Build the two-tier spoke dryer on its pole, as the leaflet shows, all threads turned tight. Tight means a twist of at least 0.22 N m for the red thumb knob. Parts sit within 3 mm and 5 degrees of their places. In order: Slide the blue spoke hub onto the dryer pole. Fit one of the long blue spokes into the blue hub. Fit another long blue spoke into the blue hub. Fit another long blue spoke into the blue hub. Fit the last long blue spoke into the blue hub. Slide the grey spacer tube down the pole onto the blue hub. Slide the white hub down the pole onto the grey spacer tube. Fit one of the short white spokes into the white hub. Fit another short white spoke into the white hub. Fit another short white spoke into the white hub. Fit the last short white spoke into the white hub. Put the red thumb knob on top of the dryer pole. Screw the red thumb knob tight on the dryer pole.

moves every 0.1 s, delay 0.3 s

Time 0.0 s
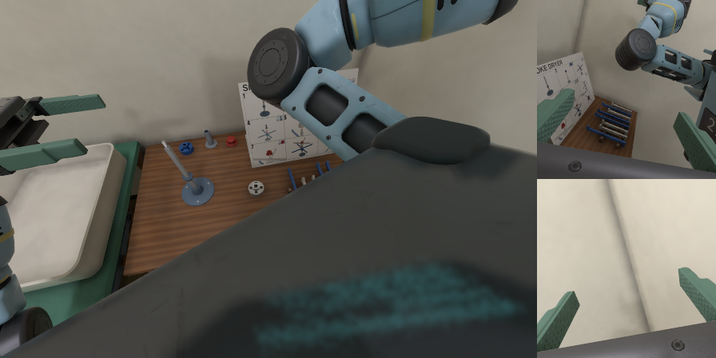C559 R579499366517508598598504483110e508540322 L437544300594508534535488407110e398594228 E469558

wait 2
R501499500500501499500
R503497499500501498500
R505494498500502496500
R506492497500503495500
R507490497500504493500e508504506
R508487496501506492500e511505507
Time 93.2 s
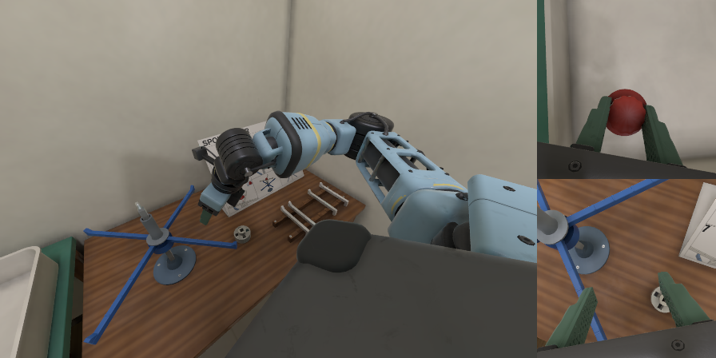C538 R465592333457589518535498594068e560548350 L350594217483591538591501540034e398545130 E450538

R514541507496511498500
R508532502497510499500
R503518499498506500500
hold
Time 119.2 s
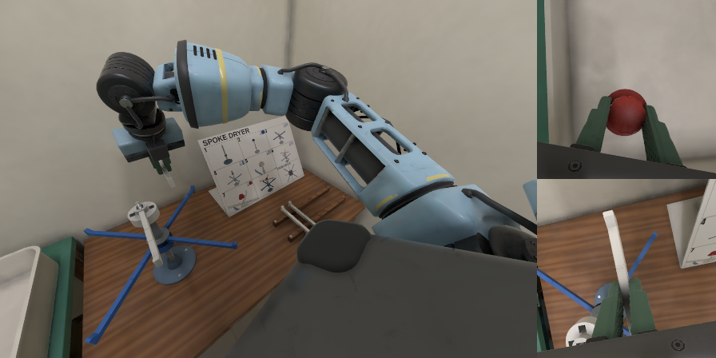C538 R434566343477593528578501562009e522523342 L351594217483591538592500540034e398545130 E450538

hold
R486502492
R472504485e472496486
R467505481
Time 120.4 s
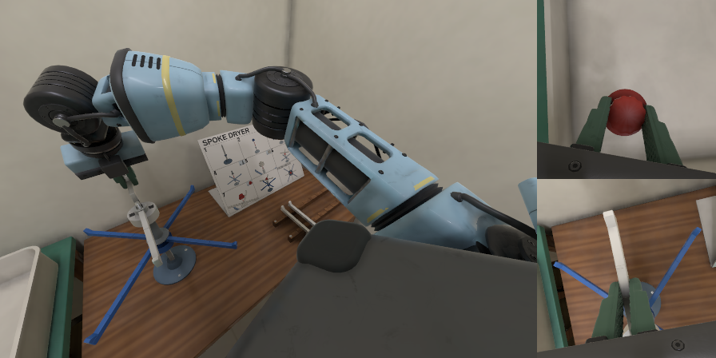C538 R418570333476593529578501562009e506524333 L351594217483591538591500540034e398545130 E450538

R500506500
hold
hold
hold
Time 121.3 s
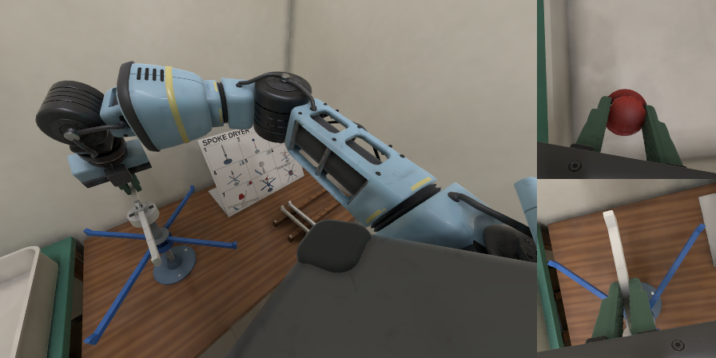C538 R418574333476593529578501562009e506525333 L351594217483591538591500540034e398545130 E450538

R500501500
hold
hold
hold
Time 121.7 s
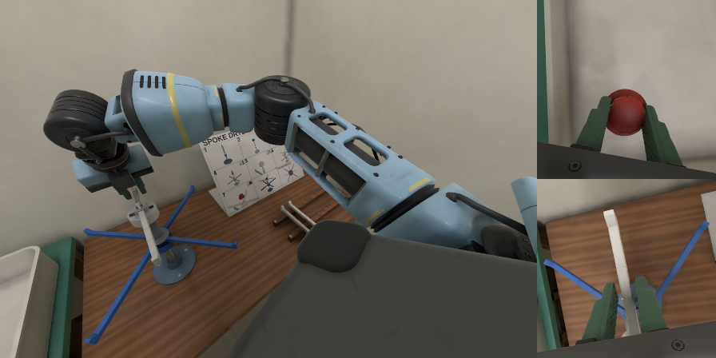C538 R418577333476593529578501562026e506527334 L351594217483591538591500540034e398545130 E450538

hold
R502492500
R506483501
R516477503
R528476506499501501500
R542477509
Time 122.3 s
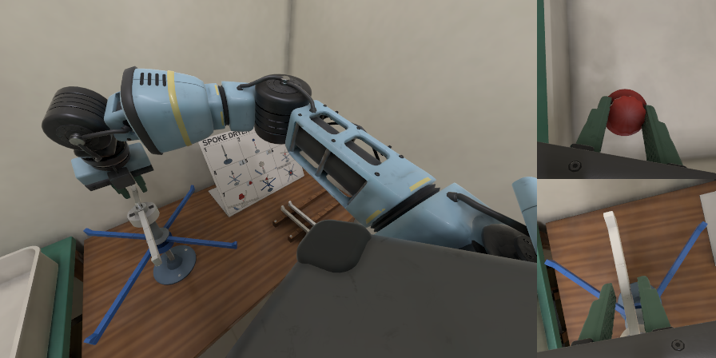C538 R419573333476593529578501562026e507525334 L351594217483591538592500540034e398545130 E450538

R552480510499501501500
R557487510
R557496511e556500516
R557508511e555506513
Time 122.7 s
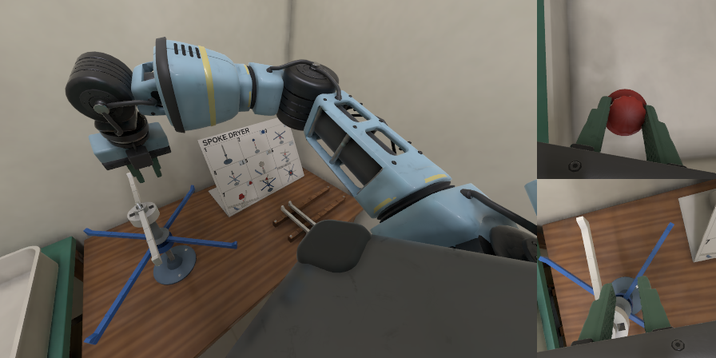C538 R433564336475593528579503561026e517522339 L351594217483591538592500540034e398545130 E450538

R556518510500500499500e555514511
R556526511501500498500e554520508
R556529511e555520503
R555530510501500498500
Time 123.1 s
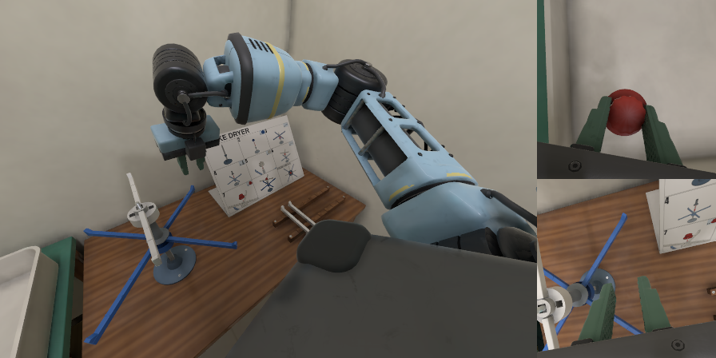C538 R460565341474592528579503561026e547524347 L351594217483591538592500540034e398545130 E450538

R554530510501500498500
R553532511
R551535511
R549537512
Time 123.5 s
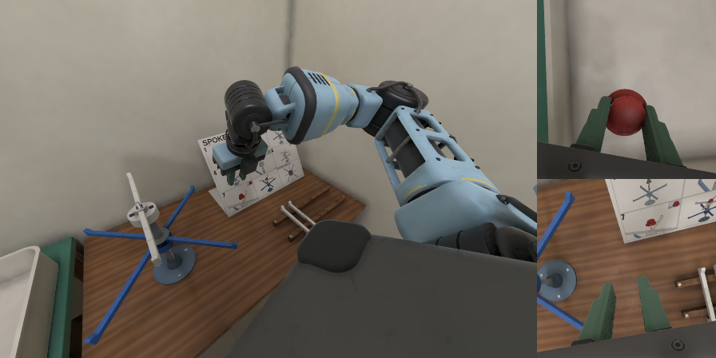C538 R485578345476592530579500561026e572534347 L351594217483591538592500540034e398545130 E450538

R548539512
R547540512
R546539512
R545538512499500500500e539515464
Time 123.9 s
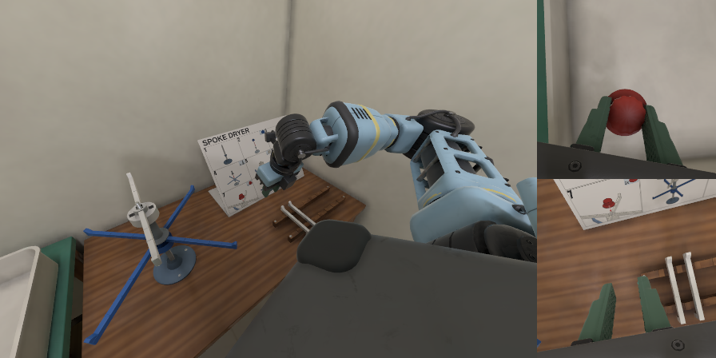C538 R504592350477592531579500561026e590543341 L351594217483591538592500540034e398545130 E450538

R542537512e534513466
R535531510
R527523507500499500500
R515512504
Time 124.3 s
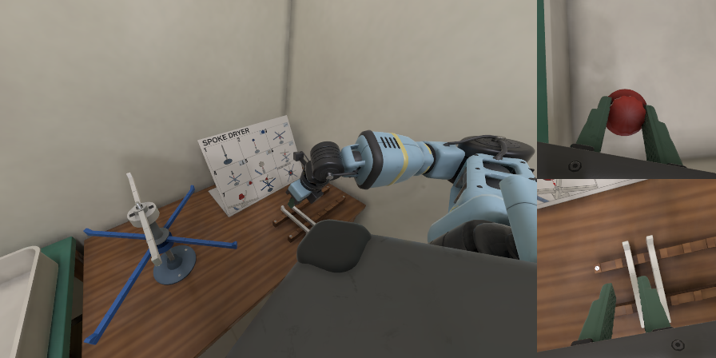C538 R526611356477593530579500561026e614552323 L351594217483591538592500540034e398545130 E450538

hold
R500500500
hold
R499501500
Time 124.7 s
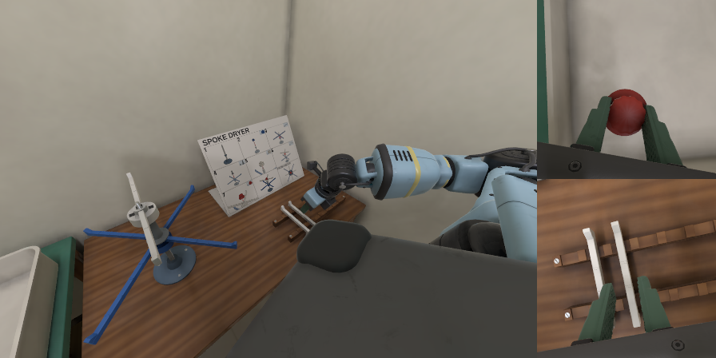C538 R534618358477593530579500562026e619553317 L351594217483591538591500540034e398545130 E450538

R499506501
R498512501
R498515501
R499516501500501500500
R499517501
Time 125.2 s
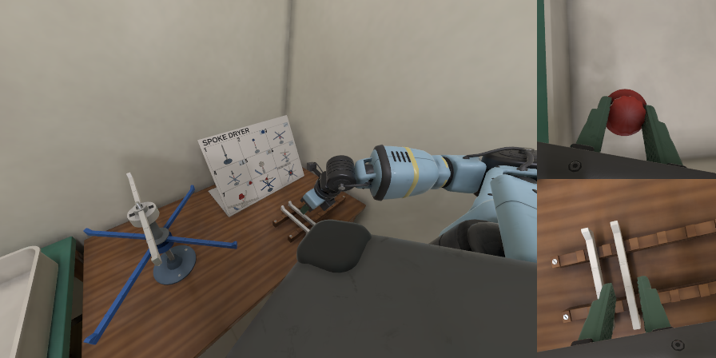C538 R534620358477593530579500562026e618553318 L351594217483591538591500540034e398545130 E450538

R498516501
R499513501
R500509501
hold
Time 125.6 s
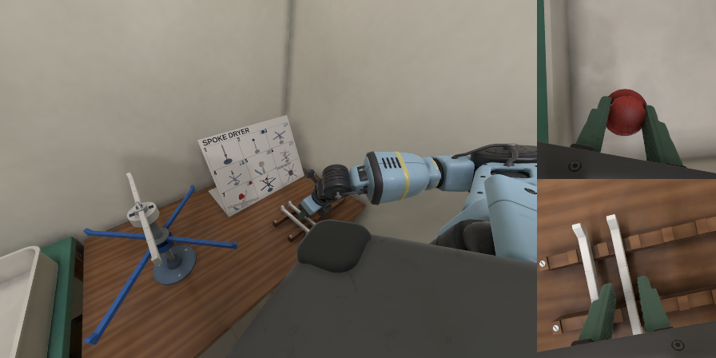C538 R533628359477593530579500561026e615552321 L351594217483591538591500540034e398545130 E450538

hold
R500500500500500500474
hold
hold
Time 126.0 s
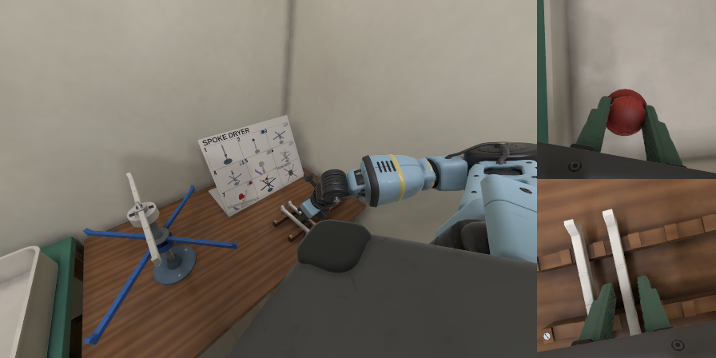C538 R533630359477593530579500561026e614552322 L351594217483591538591500540034e398545130 E450538

hold
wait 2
R500491500
R499481499500499500500e505504493
R493472497500497499500
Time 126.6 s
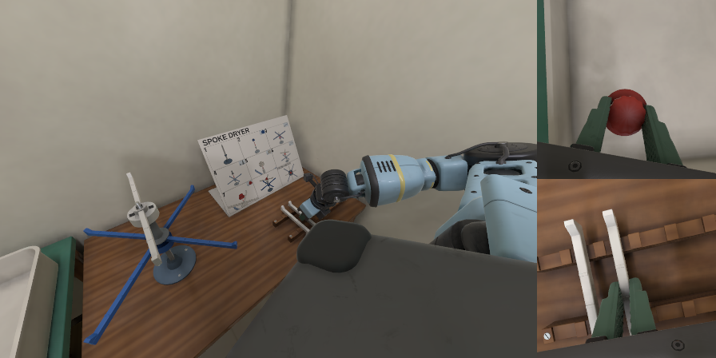C538 R533630359477593530579500561009e614552322 L351594217483591538591500540034e398545130 E450538

R486467494501495499500
R476463489501492498500
R468460485502489496500
R462459482502486495500
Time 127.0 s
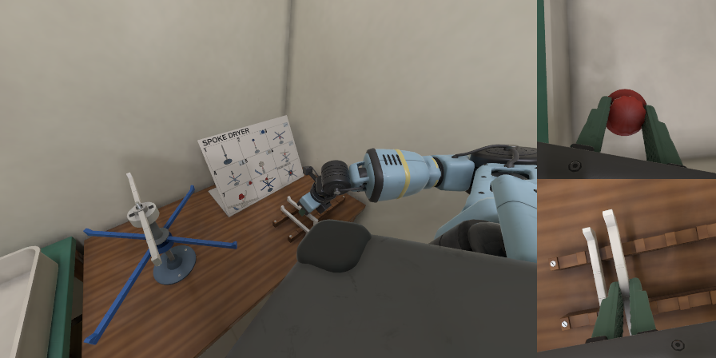C538 R530619358476593530576499564009e615552321 L351594217483591538591501540034e398545130 E450538

R459459480502485496500
R458459479502485496500
R458459480502485496500
R458460480502485496500e453476525
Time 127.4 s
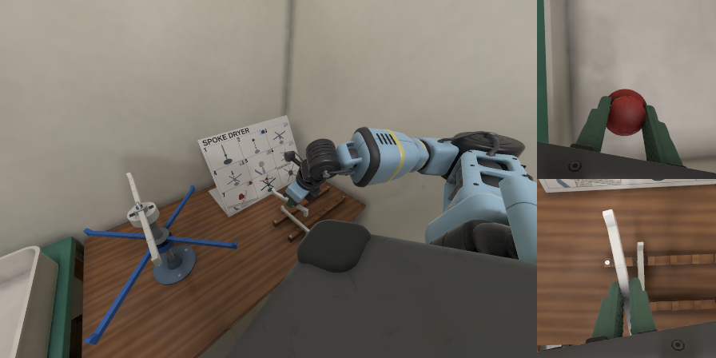C538 R514601350476593528562493578009e604548333 L351594217483591538591501540034e398545130 E450538

R458460480503484496500e451473522
R458460480503484497500e450471516
R456463479502484497500e450471512
R454465478503482497500e448470507
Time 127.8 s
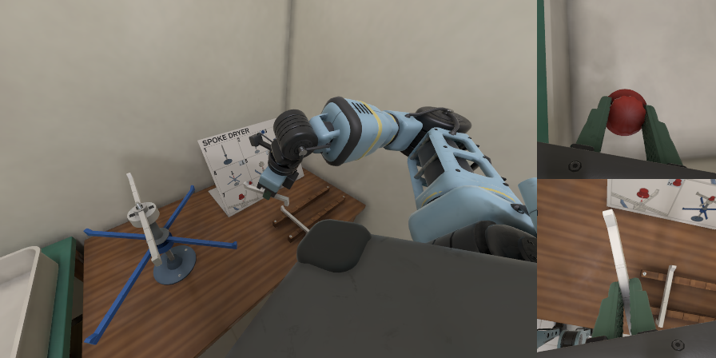C538 R495583341476594526542486590009e583539344 L350594217483591538591501540034e398545130 E450538

R452469476503480497500
R450474474503479498500
R448478473502478499500
R448486472500477499500e450486493
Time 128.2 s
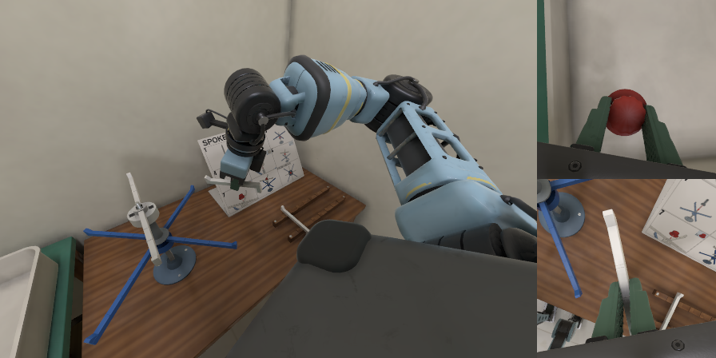C538 R475567331474594522515481597009e560526348 L351594217483591538591501540034e398545130 E450538

R449494469497477499500e452493492
R448502466492477499500e452501491
R448507465489477500500
R450510465489477501500
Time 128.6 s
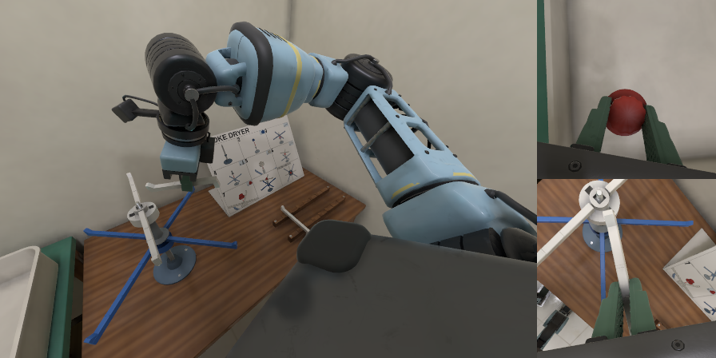C538 R453561318470595513481481596009e537520345 L351594217483591538591501540034e398545130 E450538

R453510467489478502500
R460509472490482502500
R470507480492487503500
R484504489496493502500
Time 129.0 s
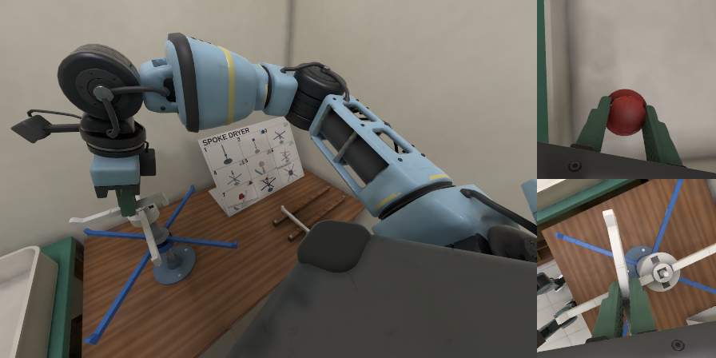C538 R431564303470595487449496586009e517525340 L351594217483591538591501540034e398545130 E450538

hold
R500500500
hold
hold
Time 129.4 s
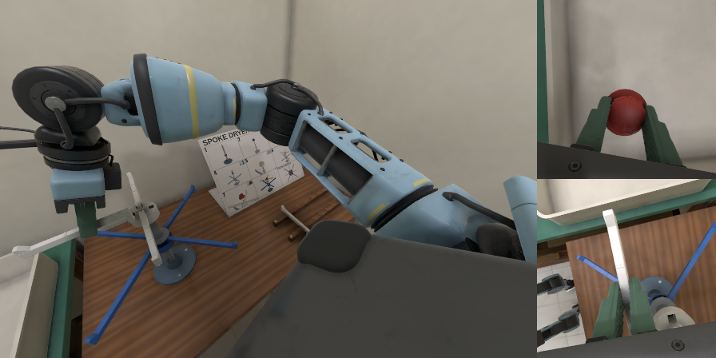C538 R422566297470593477438500579009e509529337 L351594217483591538592500540034e398545130 E450538

hold
hold
R501500501
hold
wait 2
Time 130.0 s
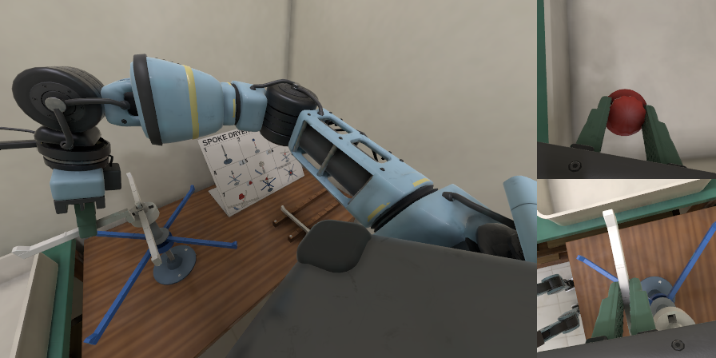C538 R423566297470593477439500579009e509529337 L351594217483591538591500540034e398545130 E450538

R489502510500499500500
R479504519
R479506519
R485506514500500501500
R494507508
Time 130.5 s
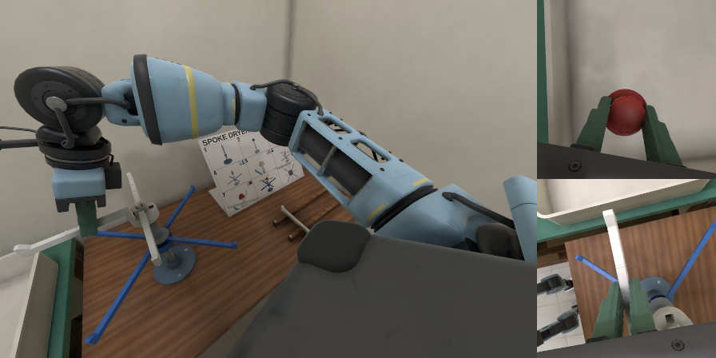C538 R419567300471593476438500578009e507531336 L351594217483591538591501540034e398545130 E450538

R500507504
R501507502e502500502
R501508501
R500507500
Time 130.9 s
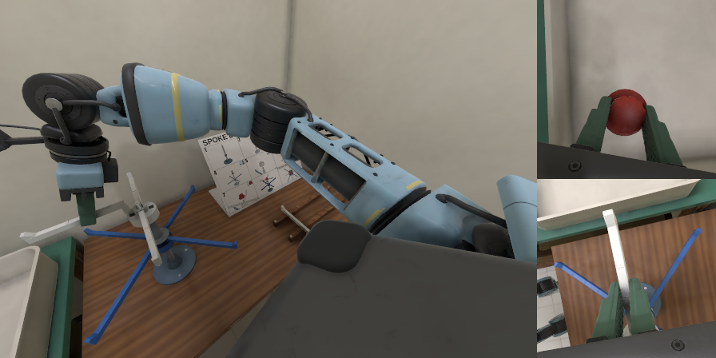C538 R415570306470592476438500578009e505533335 L351594217483591538591500540034e398545130 E450538

R500506500
R500503500
hold
hold
